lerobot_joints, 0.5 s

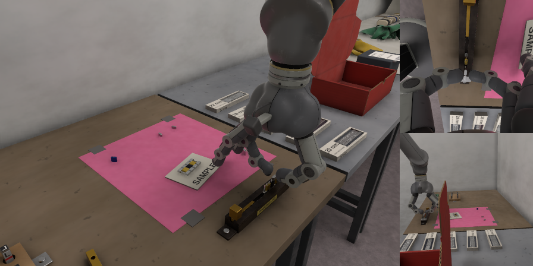R joints -23 21 -5 125 -8 39 16, 465 139 41, 1 -1 -100, 99 -15 1, 8, tips 0 -17 157, 30 103 172, 0 14 159, -30 103 172. Torso joints 687. Base. Camera 316 577 379, 50 -71 -49, -82 -58 0
{"j1.pos": -23.5, "j2.pos": 20.7, "j3.pos": -4.8, "j4.pos": 125.2, "j5.pos": -7.9, "j6.pos": 39.4, "j7.pos": 15.8, "grip.pos": 5, "thumb_x.pos": 0.0, "thumb_y.pos": -17.3, "thumb_z.pos": 157.0, "index_x.pos": 30.3, "index_y.pos": 103.4, "index_z.pos": 171.9, "middle_x.pos": 0.0, "middle_y.pos": 14.1, "middle_z.pos": 159.4, "ring_x.pos": -30.3, "ring_y.pos": 102.9, "ring_z.pos": 171.8, "t1.pos": 687.1, "forward.pos": 0.0, "left.pos": 0.0, "turn_left.pos": 0.0}

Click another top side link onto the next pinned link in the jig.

{"j1.pos": -23.1, "j2.pos": 19.8, "j3.pos": -4.7, "j4.pos": 125.0, "j5.pos": -8.1, "j6.pos": 40.5, "j7.pos": 15.0, "grip.pos": 8, "thumb_x.pos": 0.0, "thumb_y.pos": -18.3, "thumb_z.pos": 157.1, "index_x.pos": 30.3, "index_y.pos": 124.0, "index_z.pos": 157.6, "middle_x.pos": 0.0, "middle_y.pos": 16.2, "middle_z.pos": 159.8, "ring_x.pos": -30.3, "ring_y.pos": 123.7, "ring_z.pos": 157.8, "t1.pos": 687.2, "forward.pos": -0.1, "left.pos": 0.0, "turn_left.pos": 0.0}
